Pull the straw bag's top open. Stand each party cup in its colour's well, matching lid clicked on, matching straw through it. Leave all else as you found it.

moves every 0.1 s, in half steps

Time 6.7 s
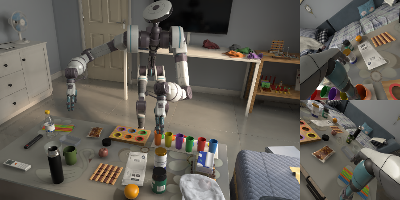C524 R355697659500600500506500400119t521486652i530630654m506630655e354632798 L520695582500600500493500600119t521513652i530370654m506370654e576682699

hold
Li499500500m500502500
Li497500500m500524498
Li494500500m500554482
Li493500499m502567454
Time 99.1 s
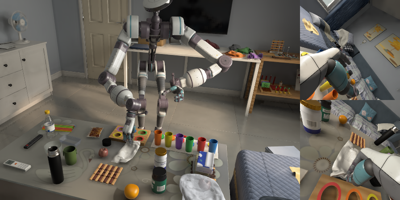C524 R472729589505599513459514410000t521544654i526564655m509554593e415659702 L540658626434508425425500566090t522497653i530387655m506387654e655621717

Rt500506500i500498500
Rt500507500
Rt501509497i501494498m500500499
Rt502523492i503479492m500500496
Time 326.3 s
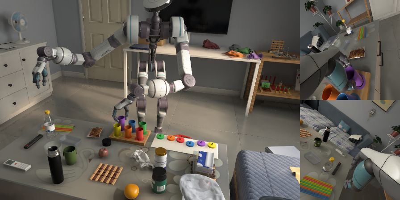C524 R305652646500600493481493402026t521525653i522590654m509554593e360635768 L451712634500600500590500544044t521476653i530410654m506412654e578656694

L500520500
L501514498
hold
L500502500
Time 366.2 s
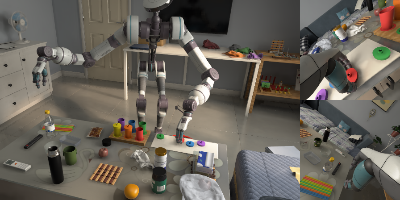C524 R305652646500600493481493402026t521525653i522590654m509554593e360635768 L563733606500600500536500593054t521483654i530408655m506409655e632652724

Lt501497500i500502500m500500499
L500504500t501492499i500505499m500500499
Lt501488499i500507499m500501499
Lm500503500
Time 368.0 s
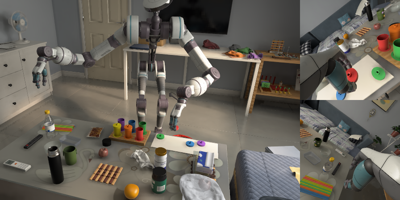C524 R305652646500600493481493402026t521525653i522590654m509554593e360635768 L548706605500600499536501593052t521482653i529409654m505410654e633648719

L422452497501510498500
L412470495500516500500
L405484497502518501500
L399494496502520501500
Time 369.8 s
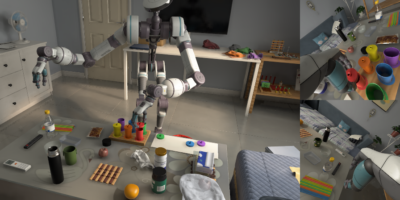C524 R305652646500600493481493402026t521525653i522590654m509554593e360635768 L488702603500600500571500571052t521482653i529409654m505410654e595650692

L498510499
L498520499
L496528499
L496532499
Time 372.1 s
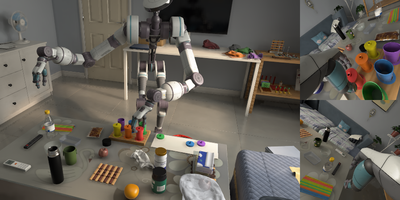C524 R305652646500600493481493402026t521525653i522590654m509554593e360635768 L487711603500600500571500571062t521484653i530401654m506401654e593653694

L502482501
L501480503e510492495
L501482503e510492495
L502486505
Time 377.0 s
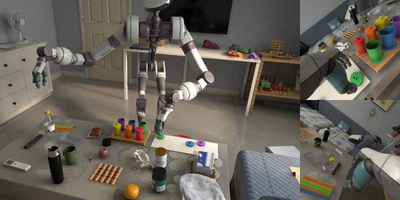C524 R305652646500600493481493402026t521525653i522590654m509554593e360635768 L527722615500600500548500588068t521486653i530398654m506398654e621656718

hold
L497510501
L497522501t500499500i500501500m500501500
L497536501
L498542499
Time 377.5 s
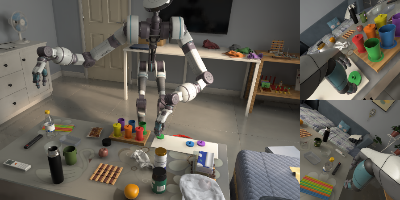C524 R305652646500600493481493402026t521525653i522590654m509554593e360635768 L526726615500600500548500588067t521486653i530398654m506398655e620658719

L500542500
L500532500
L500522500
L500516500
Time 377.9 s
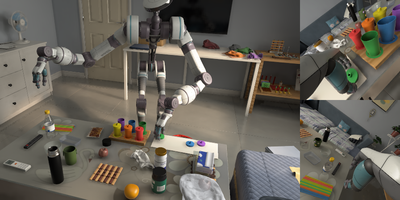C524 R305652646500600493481493402026t521525653i522590654m509554593e360635768 L526733615500600500548500588066t521485653i530398654m506399655e617659720

hold
hold
Lt500498500i500502500m500502500
Lt500495500i500505500m500505500
hold
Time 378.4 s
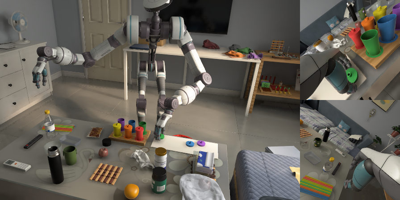C524 R305652646500600493481493402026t521525653i522590654m509554593e360635768 L526734615500600500548500588062t521484653i530401654m506402654e617660720

Li500505500m500505500
Lt501496500i500505500m500505500
Lt501496500i500505500m500505500
Lt500495500i500505500m500505500
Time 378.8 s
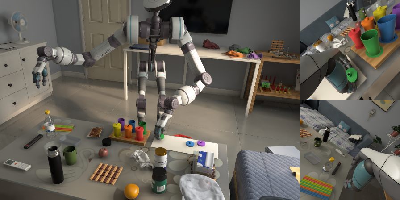C524 R305652646500600493481493402026t521525653i522590654m509554593e360635768 L526734615500600500548500588055t521483653i530406655m506408654e617660720

Li500505500m500505500
Lt500499500i500501500m499500500
Lt501495500i500502500m500500499
Lt501491499i500503499m500501499
Lt501489499i500505499m500503499
hold
Lt501489499i500507499m500504500
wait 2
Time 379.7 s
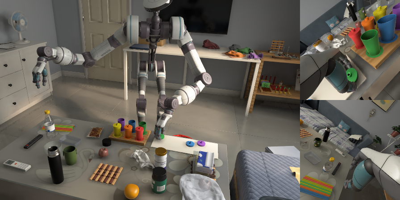C524 R305652646500600493481493402026t521525653i522590654m509554593e360635768 L526734615500600500548500588052t521481653i530408654m505410654e617660720

L499492502
L497478501
L491454501
L483434504e511486487
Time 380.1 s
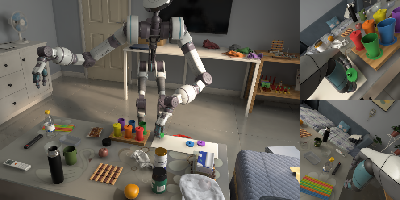C524 R305652646500600493481493402026t521525653i522590654m509554593e360635768 L525729616500600500548500588052t521481653i530408654m505410655e618659720

L472416507e507484481
L465410508e500488478
L457412512500502500500e492490476
L453420510500506500500
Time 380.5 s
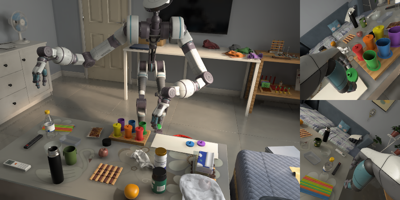C524 R305652646500600493481493402026t521525653i522590654m509554593e360635768 L518711618500600499548501588052t521481653i530408654m505410655e619656716

L453436510500512500500
L455458511503520499500
L458476510503528499500
L458490510500532500500
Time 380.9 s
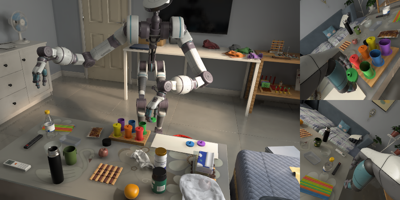C524 R305652646500600493481493402026t521525653i522590654m509554593e360635768 L508700620500600500560500580052t521481653i530408654m505410655e616653709

L460498511499534502500
L460500511502536501500
L459500508502536501500
L460504509500536500500
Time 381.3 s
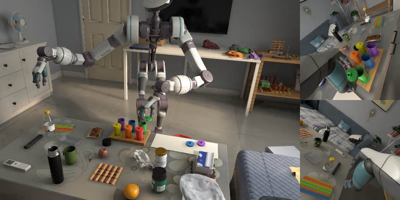C524 R305652646500600493481493402026t521525653i522590654m509554593e360635768 L500700622501600500578500562052t521481653i530408654m505410655e614650702

L467506509499530502500
L474508507501524503500
L482508504502516501500
L489508500500510500500
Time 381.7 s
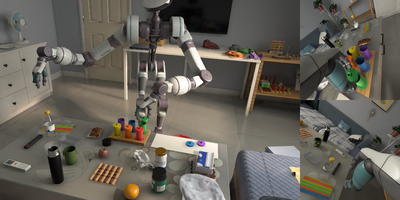C524 R305652646500600493481493402026t521525653i522590654m509554593e360635768 L494702624500600500589500547052t521481653i530408654m505410655e611648698

L496506500500504500500
hold
hold
hold
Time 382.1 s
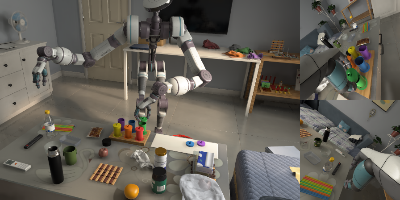C524 R305652646500600493481493402026t521525653i522590654m509554593e360635768 L493702624500600500589500545052t521481653i530408654m505410655e610648698

L500510500e501498498
L498520499
L498528499
L496532499
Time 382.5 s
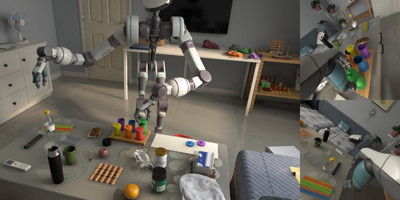C524 R305652646500600493481493402026t521525653i522590654m509554593e360635768 L493707624500600500589500545052t521481653i530408654m505410655e610648698

L498528499
L500520500
L499514502
L499514502t500492499i499504499
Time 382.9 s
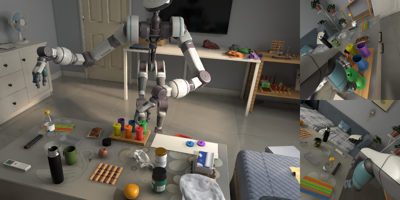C524 R305652646500600493481493402026t521525653i522590654m509554593e360635768 L493710623500600499589501545051t521481653i530409654m505410654e609650699

Lt500497500i500501500m500501500
Lt500501500i500499500m500499500
L501508503i500499500
Li500499500m500499500
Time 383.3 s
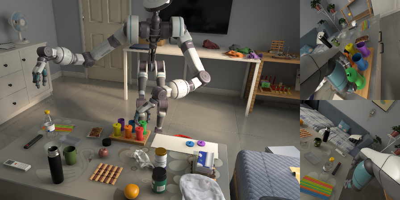C524 R305652646500600493481493402026t521525653i522590654m509554593e360635768 L493711623500600499589500545055t521483653i530407654m505409654e608650699

Lt500501500i500499500m500499500
Lt500503500i500496500m500497500
Lt500505500i500494500m500495500
Lt500504500i500496500
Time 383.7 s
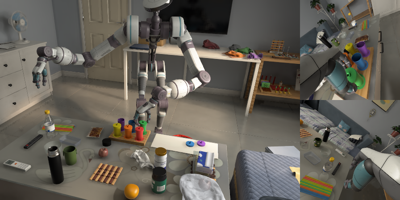C524 R305652646500600493481493402026t521525653i522590654m509554593e360635768 L493711624500600500589500545062t521487653i530403654m505405655e608650699

Lt500500499i500497500m500495500
Lt500497500
Lt500496500
hold
hold
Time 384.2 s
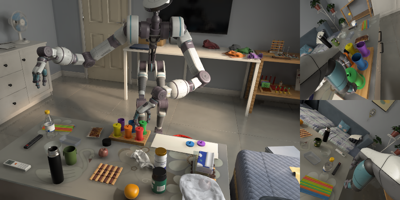C524 R305652646500600493481493402026t521525653i522590654m509554593e360635768 L493711624500600500589500545062t521484653i530401654m505401655e608650699

L500494500m501500500
L500488500
L500482500
L501480503
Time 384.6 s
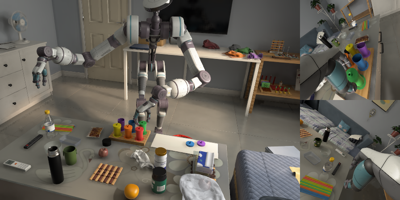C524 R305652646500600493481493402026t521525653i522590654m509554593e360635768 L493709624500600500589500545062t521484653i530401654m506401655e609650699

L503480503
L505486504
hold
hold
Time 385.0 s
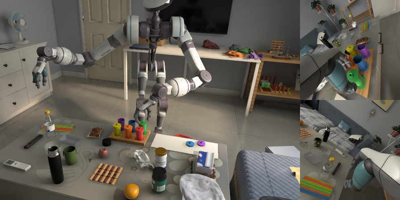C524 R305652646500600493481493402026t521525653i522590654m509554593e360635768 L493706624500600500589500545062t521484653i530401654m506401655e610649699

Lt500498500i500501501m500502500
Lt500495500i500505501m500505500
Lt500491500i500509500m500509500
Lt500489500i500511500m500510500
Lt500489500i500511500m500511500
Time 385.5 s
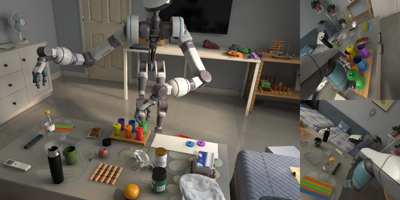C524 R305652646500600493481493402026t521525653i522590654m509554593e360635768 L493706624500600500589500545043t521474653i530411655m506411655e610649699

Lt500490500i500511500m500511500
Lt500491500i500506500m500505500
Lt500497500i500505500m500505500
Lt500496500
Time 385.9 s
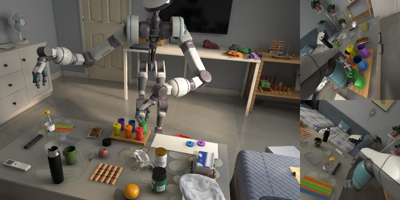C524 R305652646500600493481493402026t521525653i522590654m509554593e360635768 L493706624500600500589500545025t522465653i530420655m506419655e610649699

Lt500498499i500504499m500503499
Lt500499500i500501500m500501500
L500506500t500499500
L500514500
L499522502
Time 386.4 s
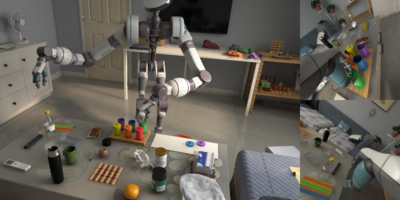C524 R305652646500600493481493402026t521525653i522590654m509554593e360635768 L493708624500600500589500545022t522463653i530421655m506421655e610649699

L500528500
L502532501
L502536501i500499500
L502538501i499498500
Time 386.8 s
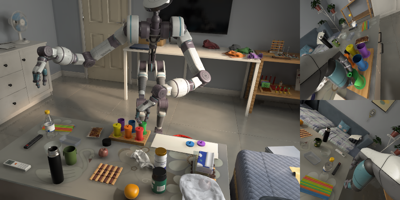C524 R305652647500600493481493402026t521525653i522590654m509554593e360635768 L493708624500600500589500545022t522464653i530422655m506421655e609650699

hold
Lt499498500
hold
L503536503t499497500i500497501m499499500
L503530503
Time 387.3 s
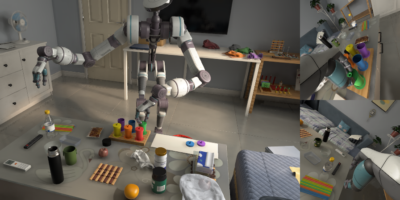C524 R305652646500600493481493402026t521525653i522590654m509554593e360635768 L493708624501600500589499545022t521464653i529422654m506421654e609650699

L504520501
L504500501
L509480499499498502500t500499500i501496501m500498500
L522460493499492502500t500505500i501493500m501495500e526486499
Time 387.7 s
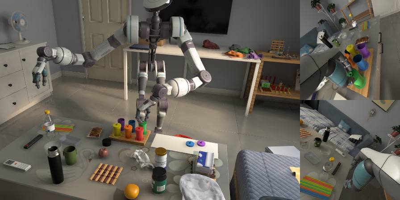C524 R305652646500600493481493402026t521525653i522590654m509554593e360635768 L494706624500600500589500546023t521462653i530418655m505419655e610649699

L542452486499486502500t500510500i500492500m501492500
L564466477500478500500t500512500i500491499m500490500
L583482471500472500500t500513500i500491500m500489500
L596492465500466500500t500512500i500490500m500489500
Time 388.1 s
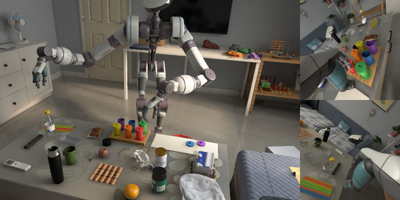C524 R305652646500600493481493402026t521525653i522590654m509554593e360635768 L509699619500600500579500561048t521476653i530407655m506407655e619647702

L603498464500464500500t500512500i500490500m500489500
L606502463500464500500i500492500
L608502463500464500500e545490534
L606500463499464497500e542488531
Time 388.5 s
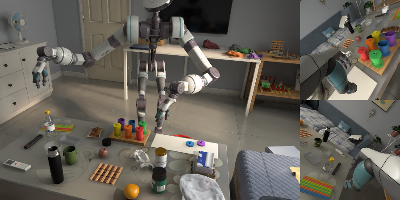C524 R305652646500600493481493402026t521525653i522590654m509554593e360635768 L532699611499600500560500580067t521486653i530398655m506398655e629645710

L606500463499462497500e536490530
L604506466500464500500e530494528
L602510466500468500500e527494525
L598522466499474497500e520496520
